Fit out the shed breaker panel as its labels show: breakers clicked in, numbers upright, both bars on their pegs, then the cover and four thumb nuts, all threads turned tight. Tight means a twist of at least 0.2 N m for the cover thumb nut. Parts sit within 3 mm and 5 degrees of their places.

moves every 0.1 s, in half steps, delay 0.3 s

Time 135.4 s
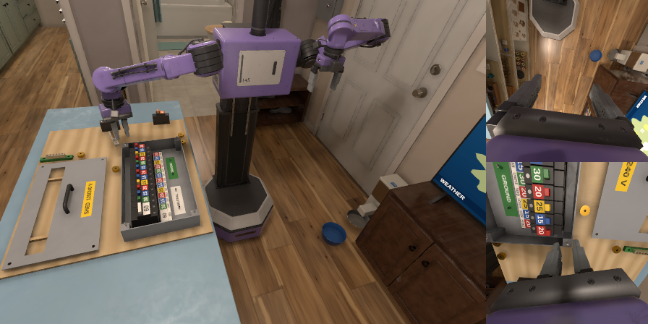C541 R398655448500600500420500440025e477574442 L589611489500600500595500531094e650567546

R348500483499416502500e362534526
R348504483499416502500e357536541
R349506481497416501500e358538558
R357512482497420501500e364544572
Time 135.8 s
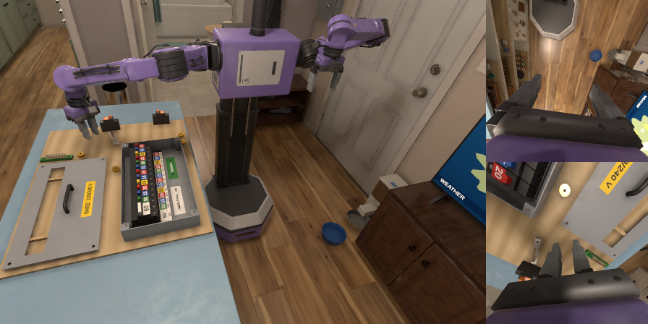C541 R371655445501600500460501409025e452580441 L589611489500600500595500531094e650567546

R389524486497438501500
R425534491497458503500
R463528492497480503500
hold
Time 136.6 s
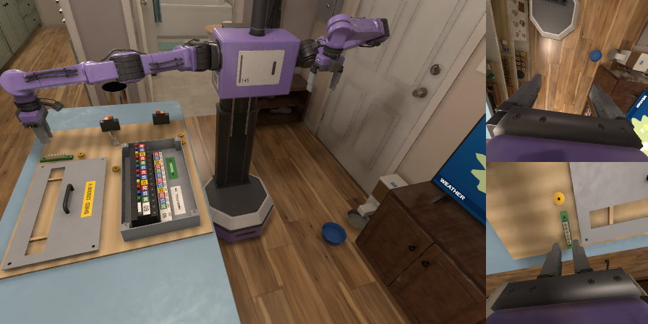C541 R335661441501600500527500404025e416592457 L589611489500600500595500531094e650567546

hold
hold
R502526501500500500503
R502556501
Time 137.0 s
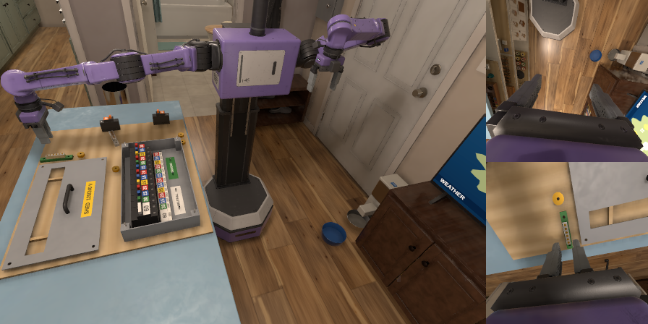C541 R335661441500600500527500404025e416592457 L589611489500600500595500531094e650567546

R500586500
R498596499500498500500
R500584500e490552512
R500562500
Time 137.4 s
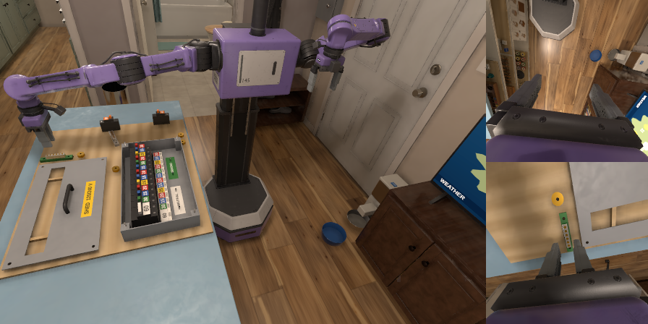C541 R335666441500600500527500404028e416594457 L589611489500600500595500531094e650567546

R502532501
hold
R500502500
R501500498500500500473
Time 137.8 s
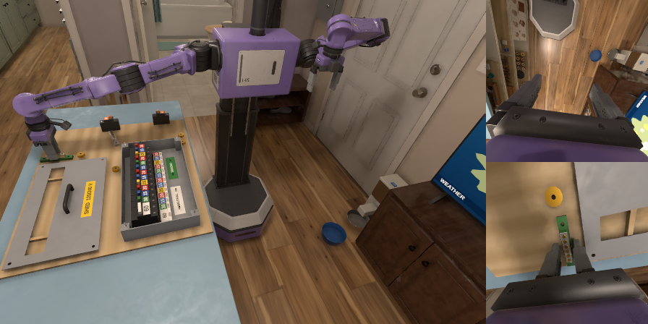C541 R335681441500600500528500404028e414602459 L589611489500600500595500531094e650567546

hold
hold
hold
hold
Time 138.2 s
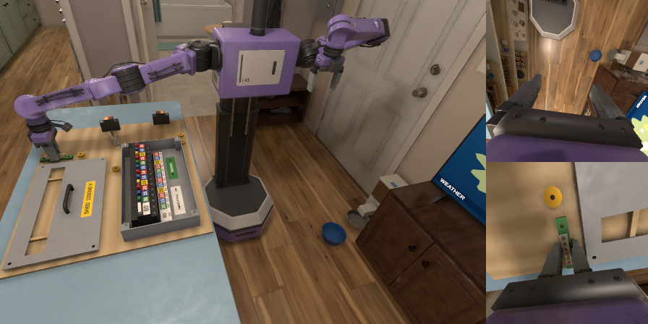C541 R335681441500600500528500404011e414603460 L589611489500600500595500531094e650567546

Re494484505
Re489472509
Re485462514
Re483464515
Re481466519 Le498500499
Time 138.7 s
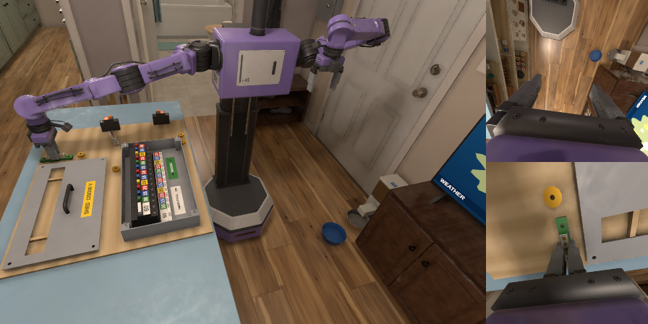C541 R335681441500600500528500404011e413603460 L589611489500600500595500531094e650567546

Re483468522
Re481472527
R499500502e478476529
Re476474536
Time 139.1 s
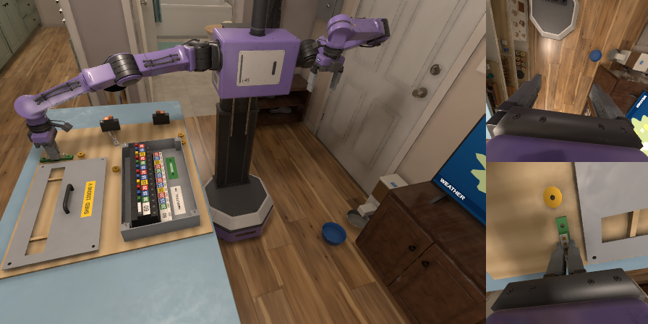C541 R335681441500600500528500404011e411597463 L589611489500600500595500531094e650567546

Re480482531
R500498500e482484530
R500474500e492472518
R501444498
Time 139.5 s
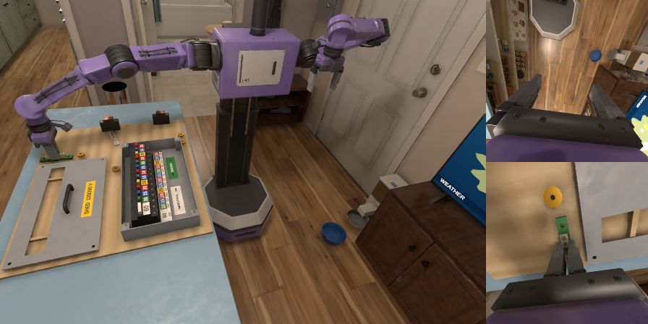C541 R335681441500600500528500404011e407592468 L589611489500600500595500531094e650567546

R500400500
R506372500500502500500
R536372499500514500500
R575394501500530500500
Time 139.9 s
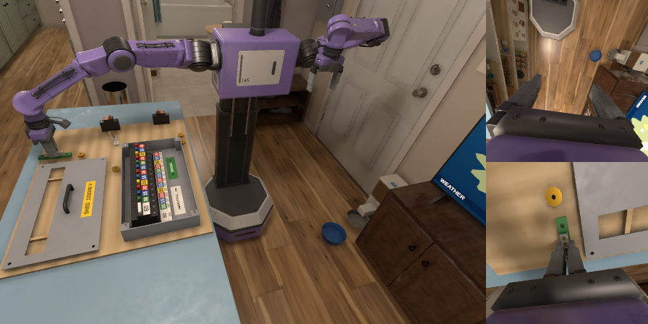C541 R335676440500600500528500404011e405587471 L589611489500600500595500531094e650567546

R617434501501546498500
R643466499503556499500
R658490498503560499500
R660500498503562499500
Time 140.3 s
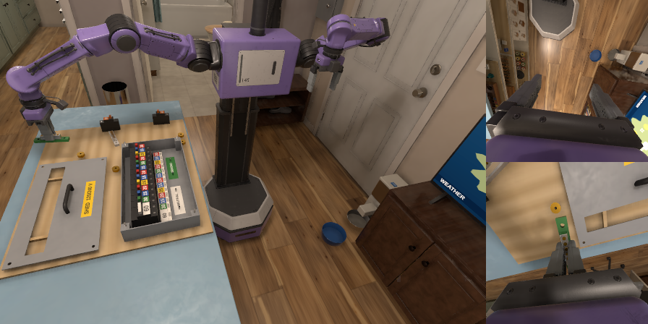C541 R342656440499600499518499402011e413570469 L589611489500600500595500531094e650567546

R660502498501562498500
R660502498501564498500
R662502499501562498500
R662502499501562498500
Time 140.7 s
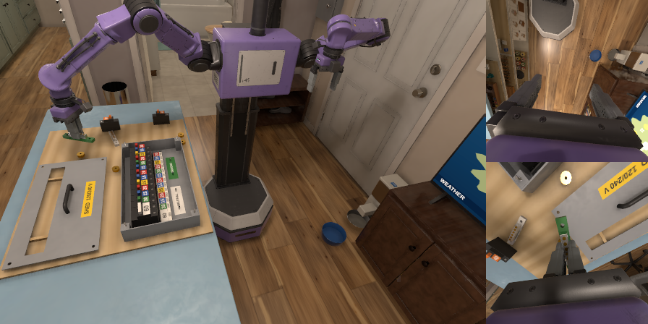C541 R369653440499600500482500402011e433552463 L589611489500600500595500531094e650567546

R662502499501562498500
R662502499501562498500
R662502499501562496500
R660502498501562496500
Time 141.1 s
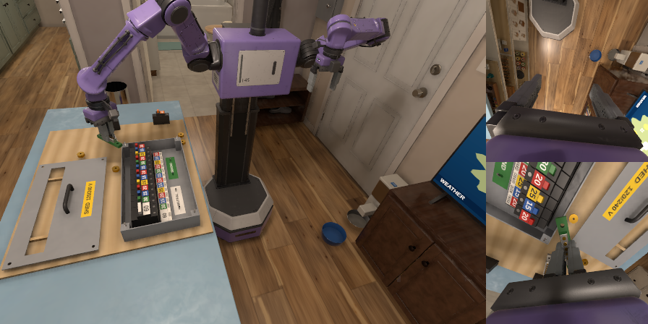C541 R396653439499600499447499415011e454544461 L589611489500600500595500531094e650567546

R660506498501562496500
R656516499501562498500
R630552501501550498500e565510519
R596588501501538498500e517522480
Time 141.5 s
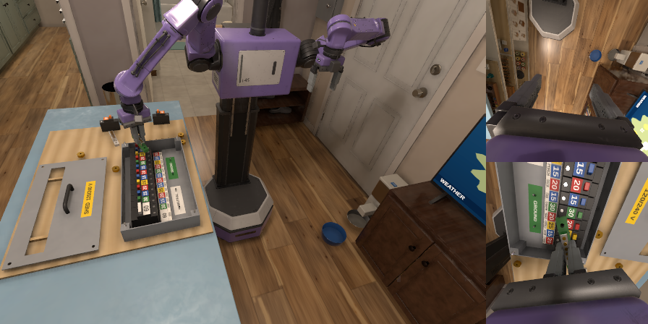C541 R424653439499600499420499440011e476540465 L589611489500600500595500531094e650567546

R554604502e476530450
R523594501501510498500
R506562500
hold
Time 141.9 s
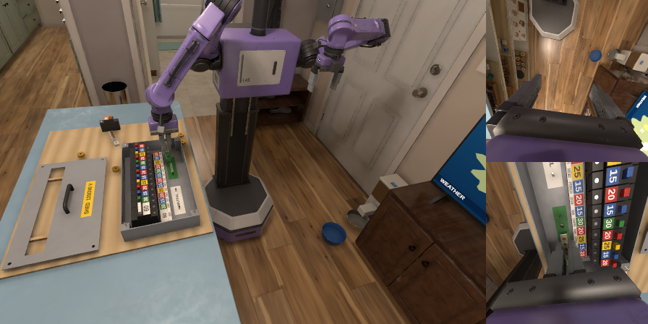C541 R445662439499600500406499466011e490542469 L590611489500600500595500531094e650567546

hold
R501500503
hold
hold
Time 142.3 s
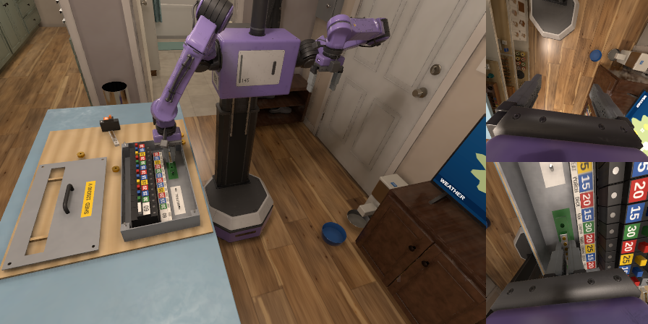C541 R447672439500600500405500468011e485546461 L589611489500600500595500531094e650567546

hold
hold
hold
hold
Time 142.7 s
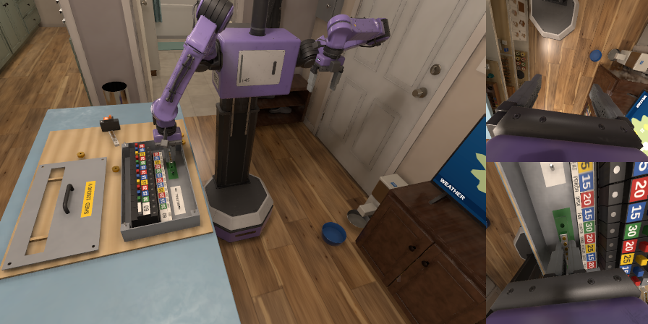C541 R447672439500600500405500468011e485546461 L589611489500600500595500531094e650567546

hold
R500508500
R502516501502500501500
R502522501
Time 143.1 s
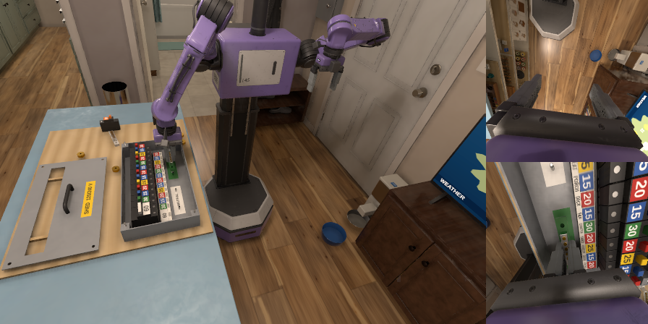C541 R447672439500600500405500468011e485546461 L589611489500600500595500531094e650567546

R501522498
R500522500
R500522500
R500522500
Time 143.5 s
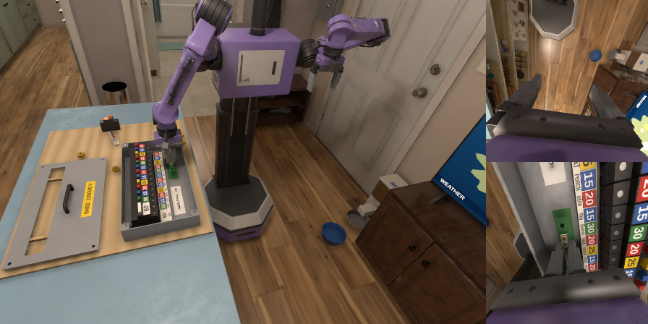C541 R447675439500600501405500468011e485548460 L589611489500600500595500531094e650567546

R500522500
R500524500
R500524500
R500518500
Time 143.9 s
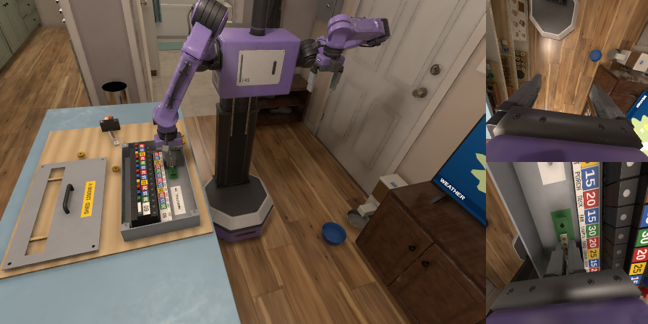C541 R447678439500600500405500468011e482549457 L589611489500600500595500531094e650567546

hold
hold
hold
R500508500
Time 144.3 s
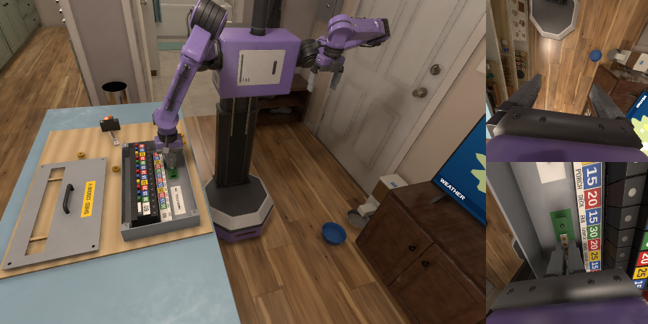C541 R447680439499600500405500468011e481551456 L589611490500600500595500531094e650567546

R500502500500500500515
R500500500
R501496498
R502492501
R502486501
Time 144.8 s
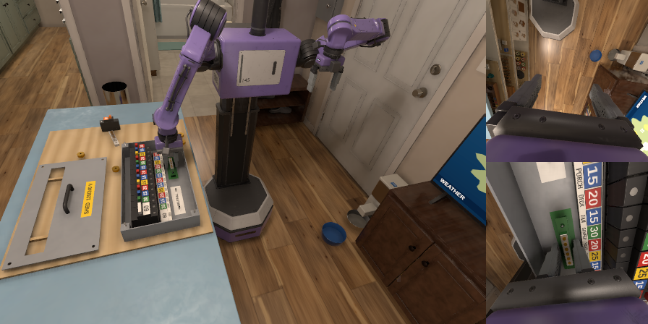C541 R447680439499600500405500468026e481550456 L589611489500600500595500531094e650567546

R500468500
R498442499
R497404501e554458567
R489380507e546446586
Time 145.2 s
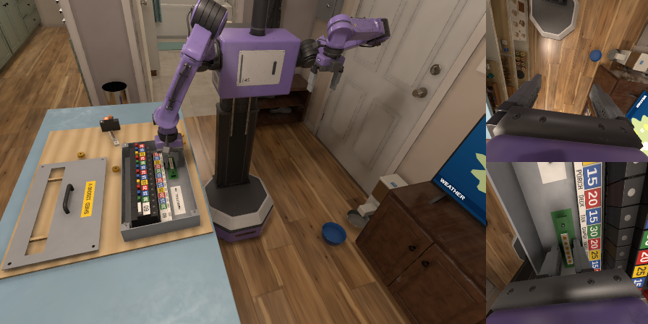C541 R447679439499600500405500468026e481550457 L589611489500600500595500531094e650567546

R456392526500496500500e504444575
R418424547500492500497e459454544
R385464566501488498500
R370488572503486499500
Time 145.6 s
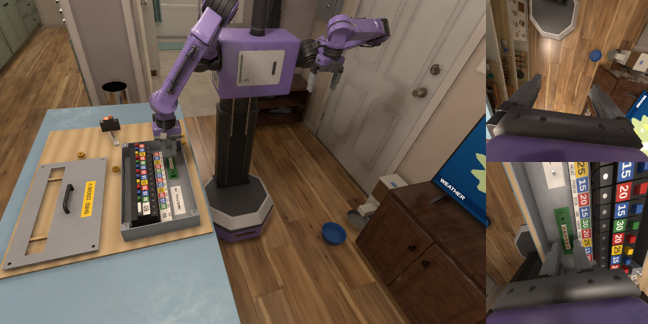C541 R446662439499600500405499468026e489543467 L589611489500600500595500531094e650567546

R367500575502486501500
R366502577502486501500
R368500578501486503500
R366500579501486503500
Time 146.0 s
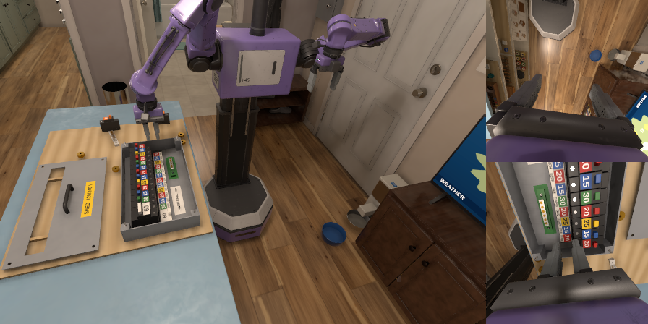C541 R427655450501600500408500461023e478536472 L589611489500600500595500531094e650567546

R366502579501486503500
R365504577501486503500
R367506575501486503500e399528508
R377512572501486503500e406538498
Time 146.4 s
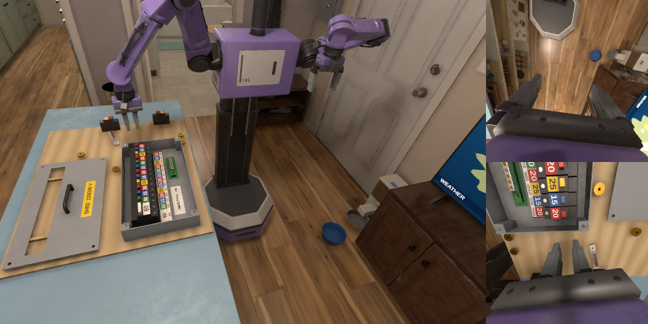C541 R404655463501600500411500454023e459535472 L589611489500600500595500531094e650567546

R404524560502488501500e420540496
R435534540e434536498
R466530521e460524502
Re481512500
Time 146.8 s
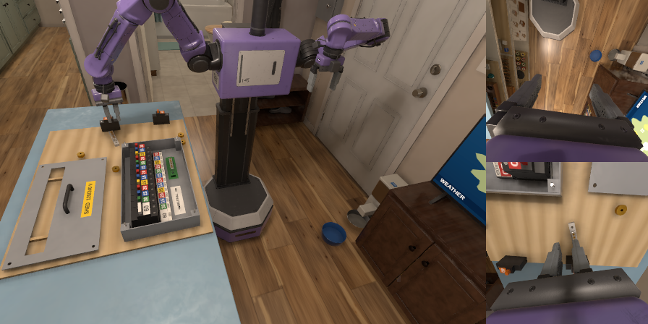C541 R382656476501600500416500446023e441539474 L589611489500600500595500531094e650567546

hold
hold
hold
hold
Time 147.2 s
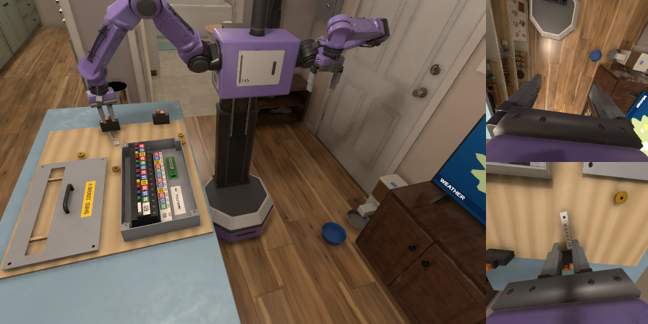C541 R376661479501600500417501445023e432544474 L589611489500600500595500531094e650567546

hold
R498528499499498502503
R500558500
R500588500
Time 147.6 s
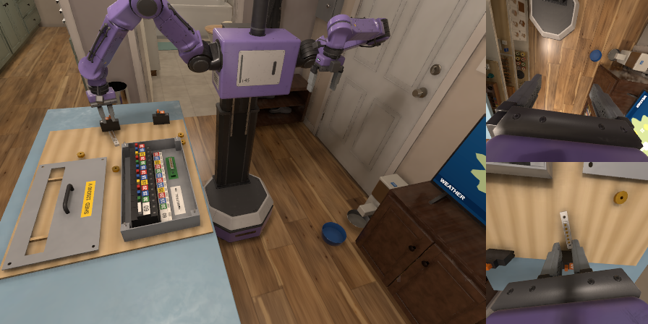C541 R376660479500600500417501445023e432544473 L589611489500600500595500531094e650567546

R500596500
R498586499
R500564500
R500534500
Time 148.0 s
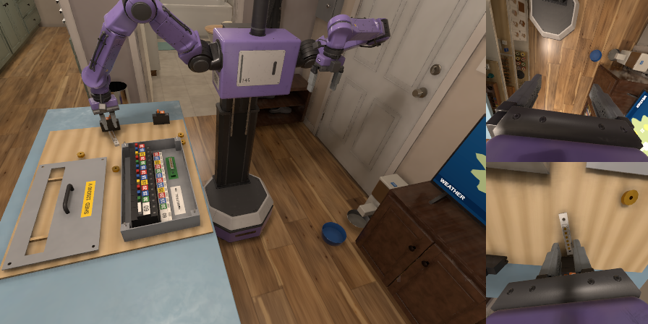C541 R376671479500600500417500444026e427547473 L589611489500600500595500531094e650567546

R502512501
hold
R502500501500500500474
hold
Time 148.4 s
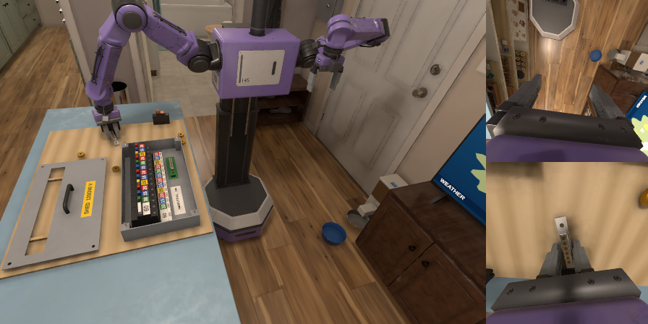C541 R375681479500600500417500444026e419554474 L589611489500600500595500531094e650567546

hold
hold
R500496500
R500470500
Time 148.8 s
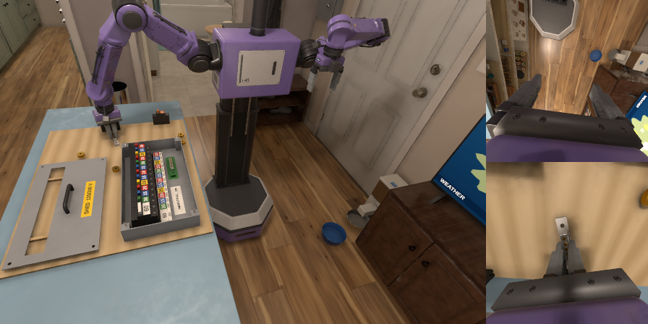C541 R376681479500600500417500444011e419555474 L589611489500600500595500531094e650567546

R500436500
R500392500
R508366494
R533374468500502500500
R565404439501506498500
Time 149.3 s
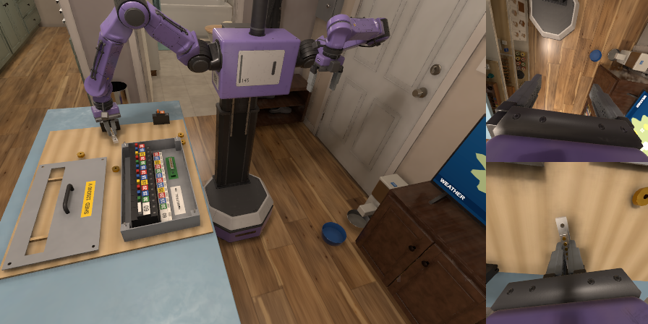C541 R375675479499600500417500444011e422552474 L589611489500600500595500531094e650567546

R593448410501508498500
R608478396501510498500
R617496388501510498500
R620500387499512497500
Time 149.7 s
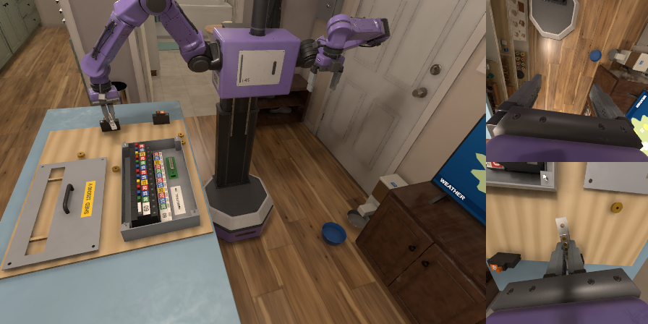C541 R382655473499600500416499446011e439541472 L589611489500600500595500531094e650567546

R622500387498512499500
R622500387498510499500e603512480
R620502387498510499500
R620502387499510497500
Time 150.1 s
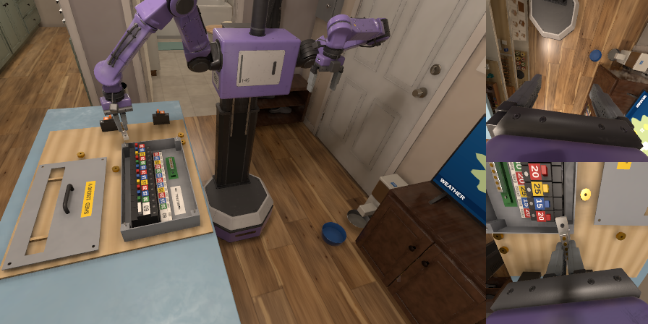C541 R402653454499600501413500451011e458539467 L589611489500600500595500531094e650567546

R620502385499512497500
R620500385499510497500
R620500385499510497500
R622500387499510497500e566538489
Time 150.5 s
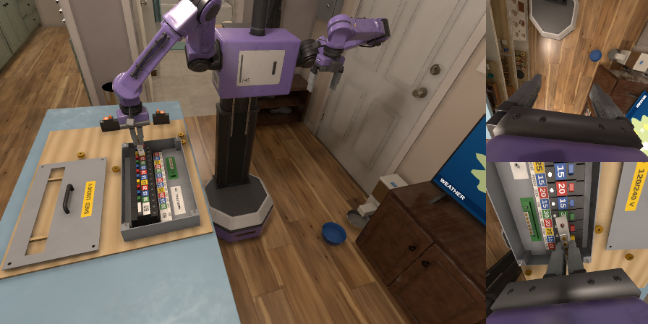C541 R423653434499600500410499457011e475541464 L589611489500600500595500531094e650567546

R622504387501512498500
R618516391500510500500e540542479
R599552407498508499500e513544466
R572588432498506499500
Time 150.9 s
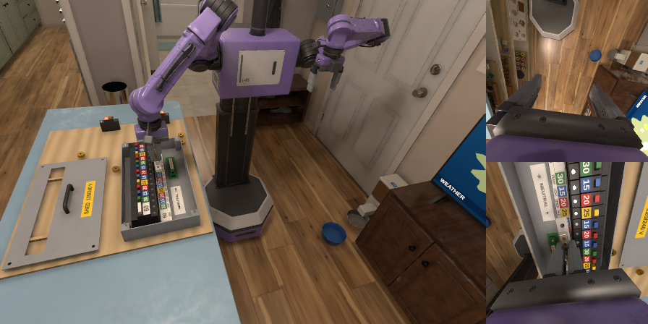C541 R443653415500600500407500462011e488546463 L589611489500600500595500531094e650567546

R539602462
R516590482
R504558495
hold
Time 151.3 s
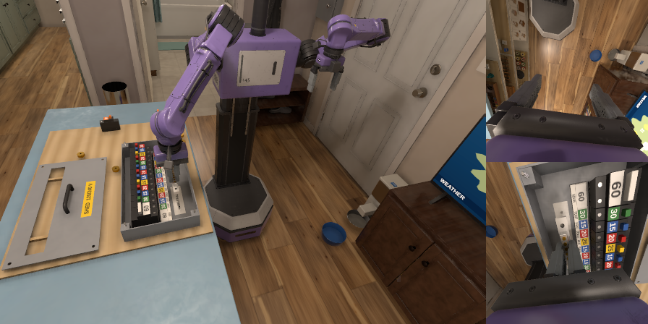C541 R459663400499600501406499467011e493554458 L589611489500600500595500531094e650567546

hold
R502500501
hold
hold
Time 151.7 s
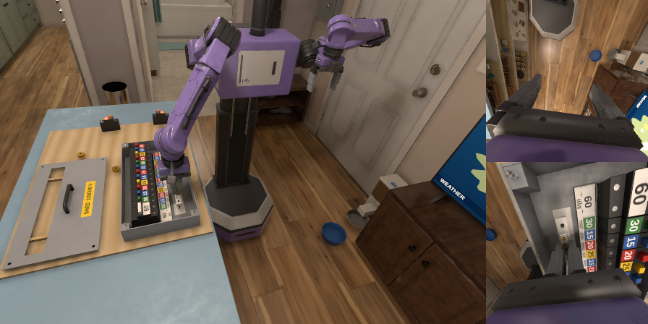C541 R460672399500600500405500467011e492561452 L589611489500600500595500531094e650567546

hold
hold
hold
R498508499
R499518497500502500500
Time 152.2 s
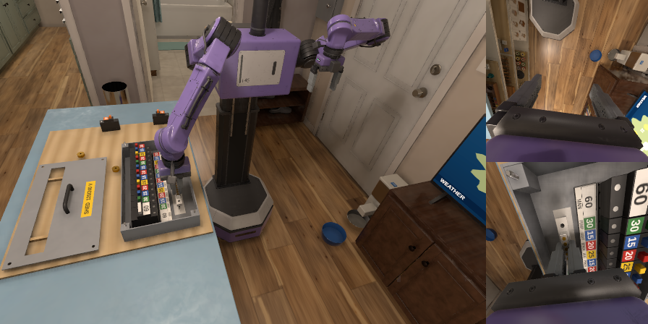C541 R460673399500600500406500467011e492561452 L589611489500600500595500531094e650567546

R499524497
R499524497
R498522499
R499522502
R500522500
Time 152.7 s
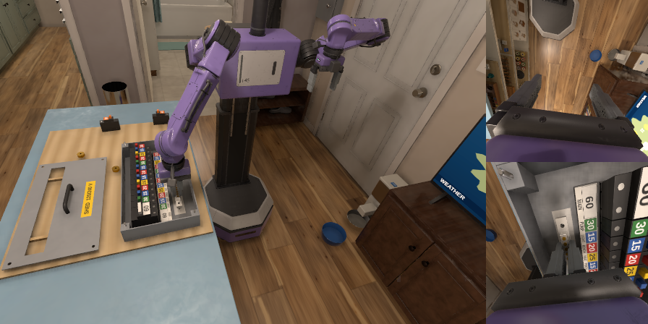C541 R460676398500600500405500468011e492563451 L589611489500600500595500531094e650567546

R500526500
R500528500
R500526500
R500520500
